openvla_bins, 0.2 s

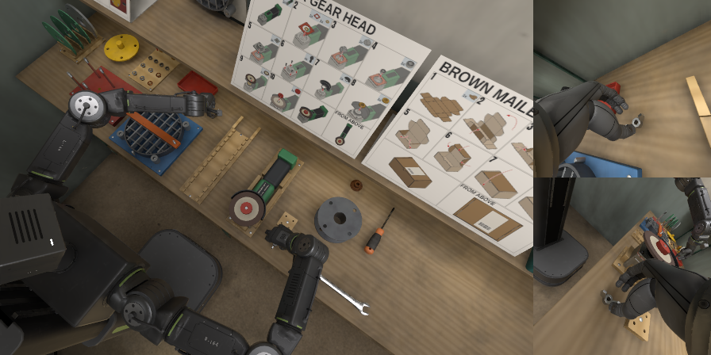R 33 217 950, -2 34 94, -83 -53 17, 28, tips 13 19 104, 20 59 106, 5 60 105, -9 34 56, -18 33 50. L -220 -265 1120, -2 34 94, -8 94 -34, 28, tips 13 -19 105, 20 -60 106, 5 -60 105, -8 -33 56, -18 -33 50. Base. Camera 1013, 2 -34 -94

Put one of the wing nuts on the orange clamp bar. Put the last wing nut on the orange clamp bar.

127 127 128 128 128 128 87 128 128 128 128 128 128 128 128 128 128 128 128 128 128 128 127 127 128 128 128 127 89 128 128 128 128 128 128 128 128 128 128 128 128 128 128 128 128 128 128
